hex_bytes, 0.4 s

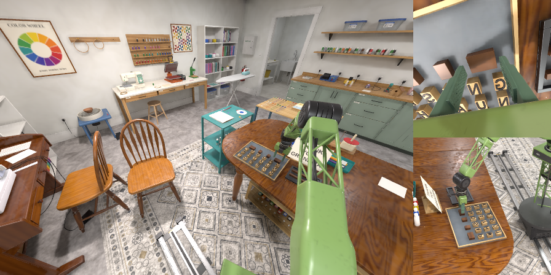R 610 836 839, 0 100 0, 70 0 -71, 59. Base. Camera 879, 0 59 81, 100 0 0

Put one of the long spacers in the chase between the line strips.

7FF7FF89A8008008006F2800800800
